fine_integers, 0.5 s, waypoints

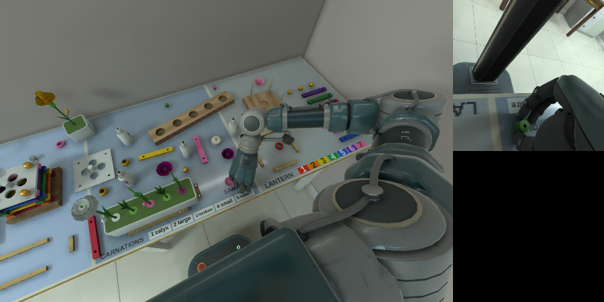R 282 -187 18, 0 0 -100, -77 64 0, 19, tips 15 30 125, 24 64 125, 7 63 125, -10 40 66, -21 39 60. Base. Head -26 60. Camera 112 -33 618, 45 -21 -87, -43 -90 0
28245,-18739,1751,-13291,28431,62,1872,1531,2996,12456,2394,6423,12510,660,6313,12500,-952,3969,6553,-2111,3927,5979,0,0,0,-4496,10512

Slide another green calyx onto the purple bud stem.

28261,-18735,1788,-13138,28457,15,406,1532,3608,12419,2355,5903,12528,660,5404,12508,-953,3963,6510,-2140,3977,5918,20,-19,-2,-4505,10502
